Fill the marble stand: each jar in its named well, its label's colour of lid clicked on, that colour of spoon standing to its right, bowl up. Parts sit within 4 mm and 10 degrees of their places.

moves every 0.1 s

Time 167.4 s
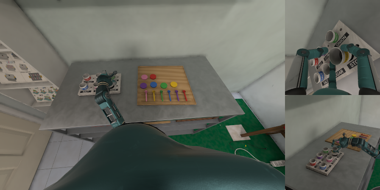C558 R437635366484563576514577438044t500478648i530517652m470517652e482645264

R501505500
R502506500
R502506500
R501507500
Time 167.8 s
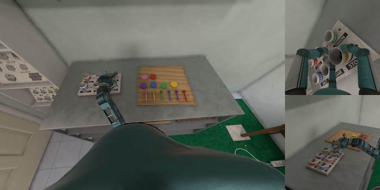C558 R437637366484563576514577438044t500478648i530517652m470517652e483645263

R500507500
R500507500
R500507500
R500507500
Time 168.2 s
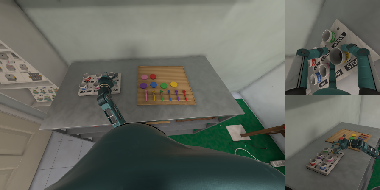C558 R437640366484563576514577438044t500478648i530517652m470517652e484646262

R500506500
R500506500
R500507500
R500507500
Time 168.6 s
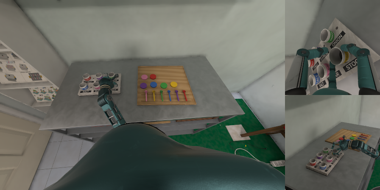C558 R437642366484563576514577438044t500478648i530517652m470517652e484646262

R500506500
R500504500
hold
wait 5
Rt500496501i487493495m513492495
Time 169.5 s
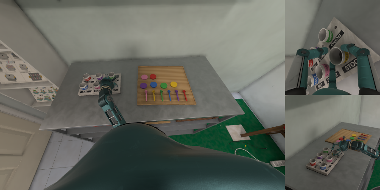C558 R437644366484563576514577438044t500478648i530517652m470517652e484646261

Rt500487503i498499498m502499498
Rt500481504i506504500m494504500
Rt500484503i508504500m492504500
Ri508504500m492504500
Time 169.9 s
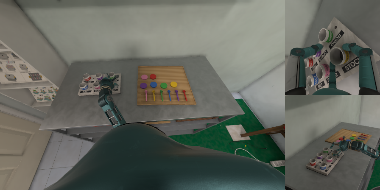C558 R437644366484563576514577438066t500459652i536521652m464521652e484646261

Ri504502500m496502500
hold
hold
Ri499500500
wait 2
R500488500499501500500t500498500i501500500
R504474501498503501500
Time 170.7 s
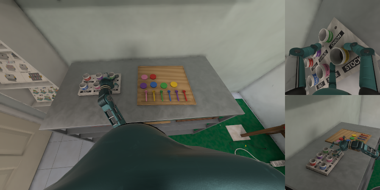C558 R437642366484564576513577438070t500457653i538522652m462522652e484646262

R522474503492511505500t500499500
R542483506486519508500
R553492508485521508500
R559498508486520506500
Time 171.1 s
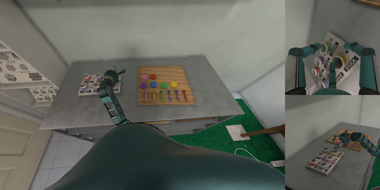C558 R453633368494574566491566425072t500456653i538522652m462522652e482643271

R561502507488519504500
R561504507489518503500
R561505507489517503500
R561506507489517504500
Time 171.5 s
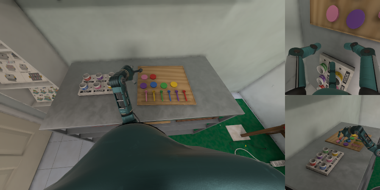C558 R481635371505585552466551421072t500456653i538522652m462522652e487639280

R561506506489517504500
R560506505490516504500
R561506504490516503500
R561505504490516503500
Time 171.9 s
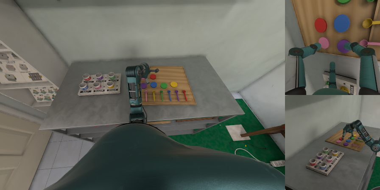C558 R508637373510593536444535425072t500456653i538522652m462522652e495634290

R561505503491515504500
R561506502491515504500
R562506502491515504500
R561505501492514505500
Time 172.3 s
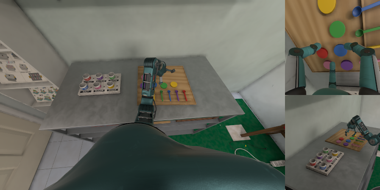C558 R535640374510598519425520436072t500456653i538522652m462522652e508626299

R561505500492515505500
R559505499492515505500
R552505499493515505500
R542507499493515505500
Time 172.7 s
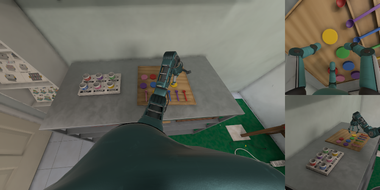C558 R561642373504600505412506454072t500456653i538522652m462522652e522614306

R524511499495510504500
R508514500498505502500
R500511500
R499504500
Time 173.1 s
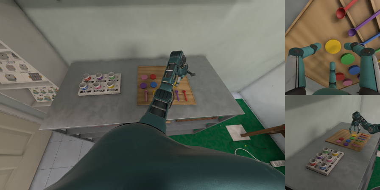C558 R567646373500600499407499463072t500456653i538522652m462522652e527609308

hold
hold
R500508499
R500514498
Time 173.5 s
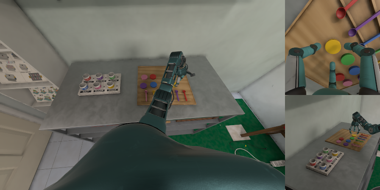C558 R567648373500600500407500463072t500456653i538522652m462522652e526610308

R500516498
R500516500
R500514500
R500511500t500503500i498499500m502499500
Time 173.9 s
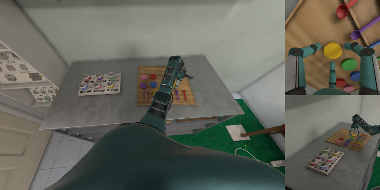C558 R567654372500600500407500463072t500456653i538522652m462522652e526612306

R500507500t500508500i493496500m507496500
R500504500t500512500i490494500m510494500
Rt500512500i490494500m510494500
Rt500511500i490494500m510494500
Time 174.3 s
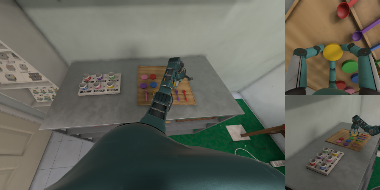C558 R567656372500600500407500463053t500466653i531518652m469518653e526612306

Rt500503499i496498499m504498499
Rt500510496i487493495m513492495
Rt500517493i478488490m522488490
Rt500519492i477487489m523487489
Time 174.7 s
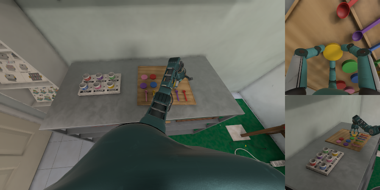C558 R567656372500600500407500463050t500468652i530517652m471517652e526612306

Ri477487490
hold
hold
R496488501500497499500
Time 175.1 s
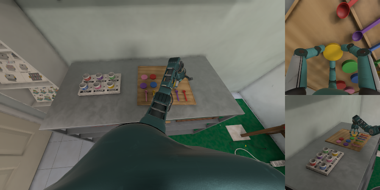C558 R567655372500600500407500462050t500468652i530517652m471517652e526612306

R489476503500493499500
R470476506500489500500
R452482509499486500500
R442489510499485500500
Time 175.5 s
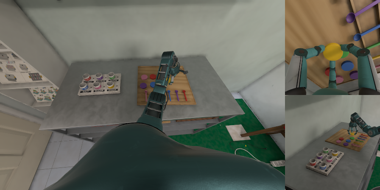C558 R551645375501600500416501446050t500468652i530517652m471517652e520614307

R440493508499486500500
R440495506499486501500
R440495504500486501500
R440495502500486501500
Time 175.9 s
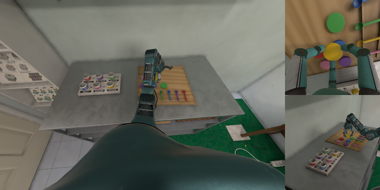C558 R524642377501600500429501429050t500468652i530517652m471517652e507617308

R439495500500486501500
R440495499500486500500
R440495497499486500500
R440495495499486501500
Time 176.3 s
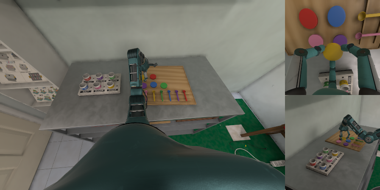C558 R498640376501600499446500416050t500468652i530517652m471517652e494619307

R440495494500486501500
R440495492500485500500
R440495491500485500500
R441495490500485500500t500517494i476487490m523488490
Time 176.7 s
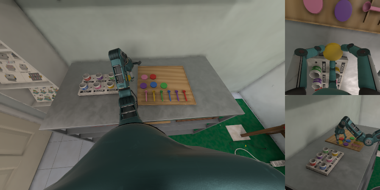C558 R471637372502600500467501406050t500468652i530517652m471517652e481618304

R441496488500485501500m523488490
R442497487499484502500m523488490
R445497487498484504500m523488490
R454498489497484508500m523488490
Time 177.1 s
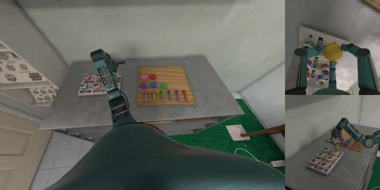C558 R446635367498600498491498400050t500468652i530517652m471517652e470616302

R465500492495485511500m523488490
R481507496495490509500m523489490
R494513499497496505500m523489490
R500511500499499503500m523489490
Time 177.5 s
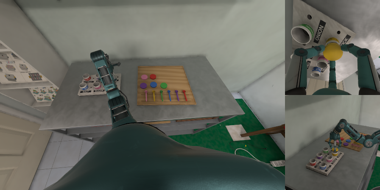C558 R438638364489599491504492400050t500468652i530517652m471517652e469616302

Rm523489490
Rm523489490
Rm523489490
Rm523489490
Ri476487489m523489490
R501502500i476487489m523489490
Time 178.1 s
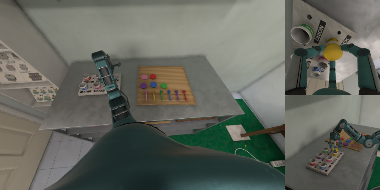C558 R438638365487599492504492400050t500468652i530517652m471517652e470617302

Ri476487489m523489490
Rm523489490
Rm523489490
Rm524489490
Rm524489490
R500502501499500500500m524489490
R500505501496500500500i476487490m524489490
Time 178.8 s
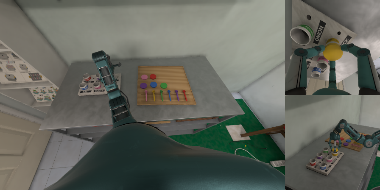C558 R439639365488599490504491401050t500468652i530517652m471517652e470616302

R501506501496500501500i476487490m524489490
R501506501i476487489m524489490
R499505500i476487489m524489490
R496504498i476487489m524489490
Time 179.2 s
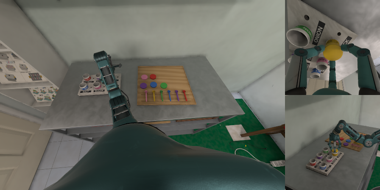C558 R438641365487598488504488401050t500468652i530517652m471517652e471616303

R495503497501500498500i476487490m524489490
R497503498503500495500i476487490m524489490
R498503499505500493500i476487489m524489490
R499504499506500491500i476487489m524490490
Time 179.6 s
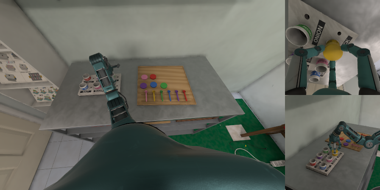C558 R437642364495600493503493400050t500468652i530517652m471517652e468617300

R499503499505500492500i476487489m524490490
Ri476487489m524490490
Ri476487489m524490489
Ri476487489m524490489
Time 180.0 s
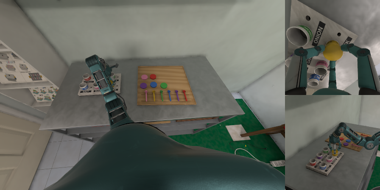C558 R437643364500600496503496400050t500468652i530517652m471517652e466618299

Ri476487489m524490489
R500504500t500518493i474486488m526489489
R500510500t500519493m526488488
R501513500i474486487m526488488
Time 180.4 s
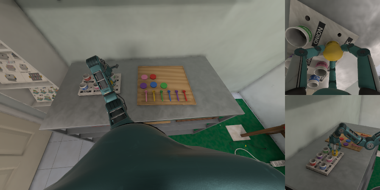C558 R437644365500600497503497400050t500468652i530517652m471517652e466618299

R501514500m526488488
R501515500i474486488m526489489
Rm526489489
R501509500
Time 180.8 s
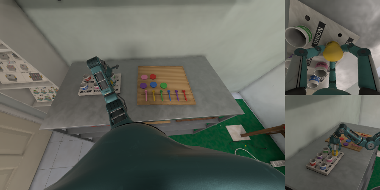C558 R437645365499600497503498400049t500468652i530517651m471517651e466619299

R501501500
R501497500
R500495500
R500495500t500520492i475486489
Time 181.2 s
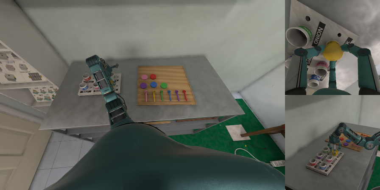C558 R437643364500600496503496400050t500468652i530517651m471517651e466618298

hold
hold
hold
R500504500
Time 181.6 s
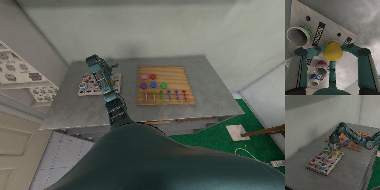C558 R437643364500600496503496400050t500468652i530517651m471517651e466618299

R500505500t500515495i481489493m519489493
R500504500t500505498i493496498m507496498
R500502500t500499500i501500500m499500500
Rt500499500
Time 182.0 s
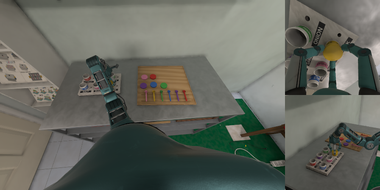C558 R437644364500600496503496400053t500466652i532518652m470518652e466618299

Rt500499500i501501500m499501500
Rt500498500i501501500m499501500
Rt500493500i505503500m495503500
Rt500492500i506503500m494503500
